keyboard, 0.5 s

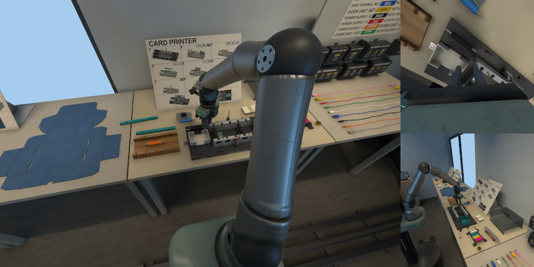R 31 587 543, 0 100 -1, 61 0 79, 28. Base. Head -11 50. Camera 672, 0 77 64, 100 0 0

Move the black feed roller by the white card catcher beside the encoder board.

> a40 f2 w22 q40
